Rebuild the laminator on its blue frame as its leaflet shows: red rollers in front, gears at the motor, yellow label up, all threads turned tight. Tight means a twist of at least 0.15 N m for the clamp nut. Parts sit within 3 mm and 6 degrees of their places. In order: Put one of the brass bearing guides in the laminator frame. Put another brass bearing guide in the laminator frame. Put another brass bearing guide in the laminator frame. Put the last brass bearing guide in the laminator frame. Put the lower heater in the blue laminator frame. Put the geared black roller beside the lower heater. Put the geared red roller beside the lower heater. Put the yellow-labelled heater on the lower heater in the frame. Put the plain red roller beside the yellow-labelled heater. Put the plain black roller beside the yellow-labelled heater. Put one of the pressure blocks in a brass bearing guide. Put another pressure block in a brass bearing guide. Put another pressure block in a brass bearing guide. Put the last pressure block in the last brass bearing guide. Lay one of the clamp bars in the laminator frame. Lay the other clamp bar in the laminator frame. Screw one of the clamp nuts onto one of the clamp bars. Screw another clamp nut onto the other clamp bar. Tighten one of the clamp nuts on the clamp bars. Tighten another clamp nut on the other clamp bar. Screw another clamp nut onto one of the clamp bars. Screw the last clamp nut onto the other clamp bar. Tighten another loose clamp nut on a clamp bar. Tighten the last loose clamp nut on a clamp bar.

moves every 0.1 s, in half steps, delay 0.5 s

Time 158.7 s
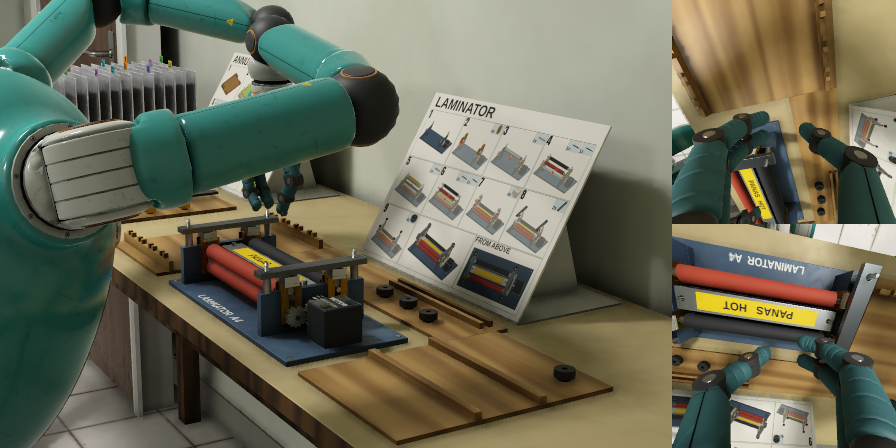C514 R481587647498600502432497573028t500476645i512522647m488522646e509543581 L477588695500600500597500525032t500525645i512476647m488476647e403518711

R579496429499470497500 L566526416
R579496429498472499500 L566522416
R574496433498476499500 L564522415e569518427
R563496443498480499500 L563524417
R551498456498484499500 L559524424
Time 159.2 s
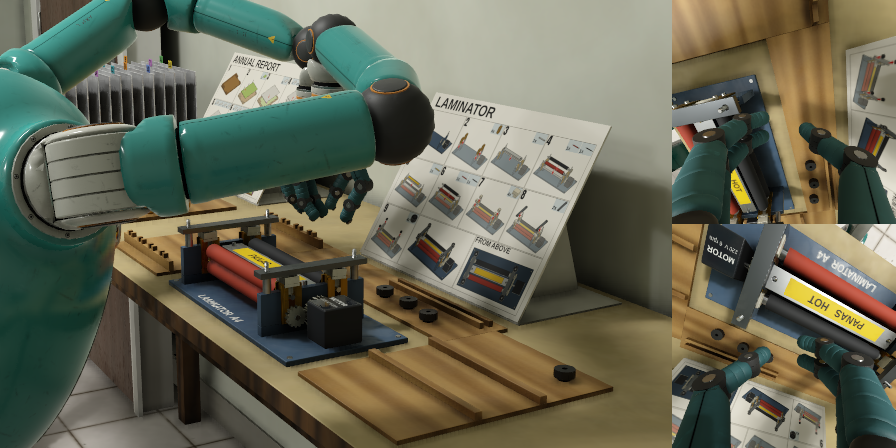C514 R503586627499600501413498550028t500476645i512522647m488522646e517544558 L495595672499600500597501525032t500525645i512476647m488476647e425518699

R535500470498490499500 L549528439
R520498482499494497500 L536530457
R509498494 L516530477
R501500498500500500500 L504524493
L502514501
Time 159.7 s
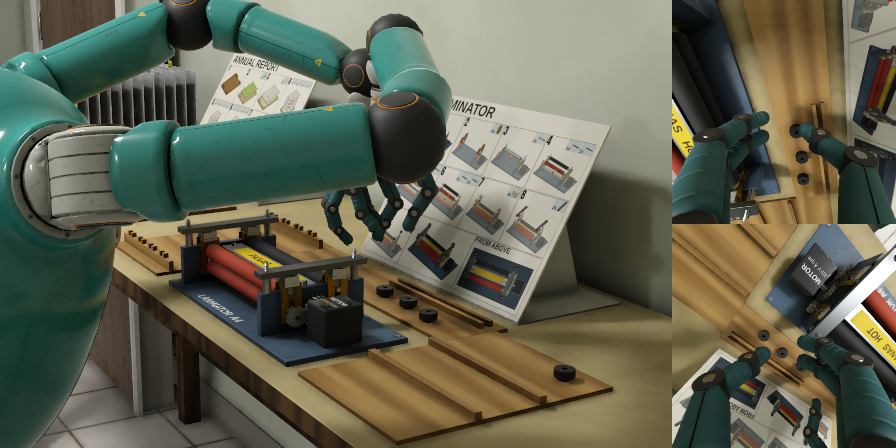C514 R523585608499600500404499527028t500476645i512522647m488522646e519546537 L514602648499600500597501525032t500525645i512476647m488476647e448526677

R500500500
hold
hold
hold
L501512503
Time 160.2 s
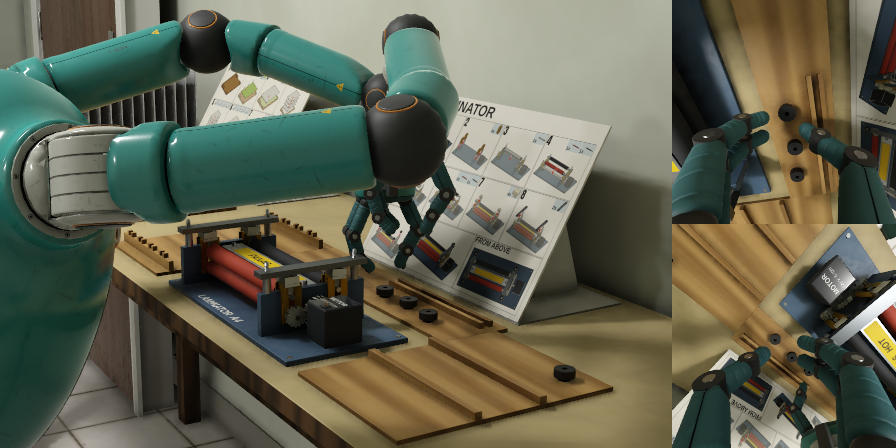C514 R526584606500600500403500525028t500476645i512522647m488522646e519546534 L519609642500600500597500525032t500525645i512476647m488476647e453532670

L502528504
L503538502
L502538501
L500532500
L500522500
hold
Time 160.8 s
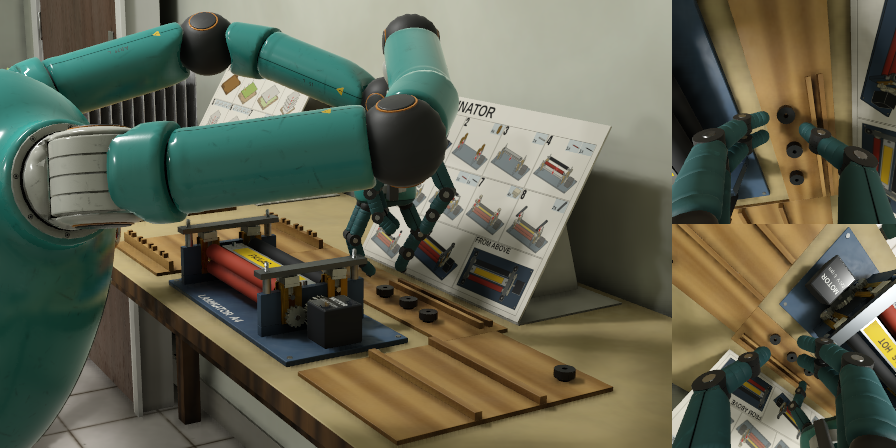C514 R526584606500600500403500525028t500476645i512522647m488522646e519546534 L519612642500600500597500525032t500525645i512476647m488476647e453534671

hold
L500502500
hold
R502502501t500498500i500502500m500502500 Lt500496500i500504500m500504500
R506514506 Li500505500m500505500
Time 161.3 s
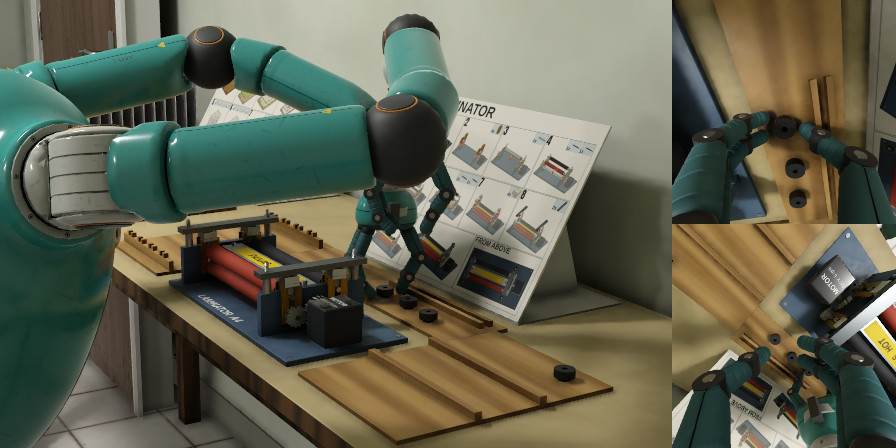C514 R526584606500600500403500525028t500476645i512522647m488522646e519546534 L520619642500600500597500525032t500525645i512476647m488476647e454538670

R512530515m500502500 Lt500495500i500505500
R523552524 Lt500495500i500505500m500505500
R529568532e504528524 Li500505500m500505500
R529572530e503524525 Lt500499500i500501500m500501500
R523564524e502528520 Lt500492497i500507498m500506498
R513550513e501524510 Lt500486494i500511496m500510496
R504536505 L500498500t500486494m500510496
R502516501 L500484500t500488496i500512496m500508497
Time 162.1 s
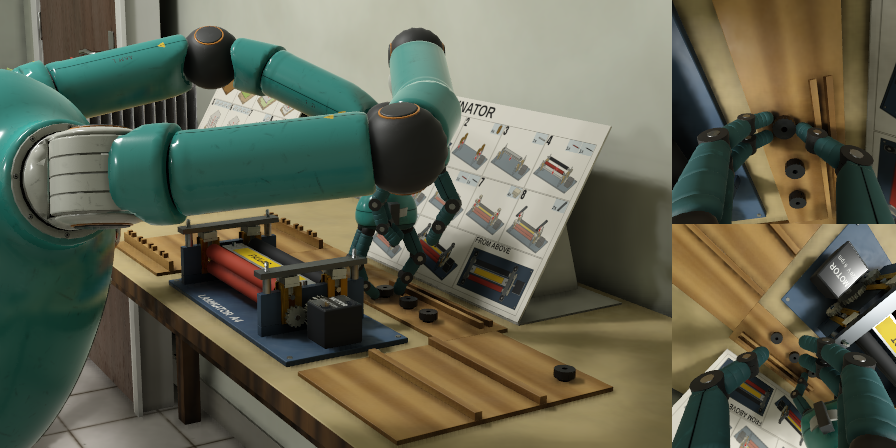C514 R529591609500600500403500525032t500475645i512524647m488524646e519549537 L520619642500600500597500525022t500521645i512481647m488481647e454538670

R500506500 L500466500
L498438503
L491420506500496500500t500489496m500507498
L480420513500478500500t500490496i500511496m500506498
L468434525499462502500i500510496
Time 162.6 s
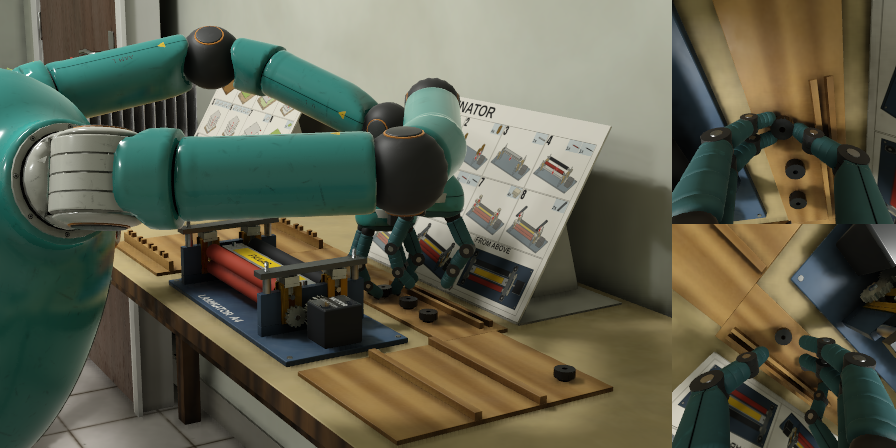C514 R534606614500600500403500525032t500475645i512524647m488524646e520555541 L520619642500600500597500525015t500516644i512483646m488486645e454538670

L461450532499454502500t500491497i500510497e462448531
L455464535500450500500m500505498
L453474534500450500500t500492497i500509497
L455480535499452502500
L456486536499452502500m500504499
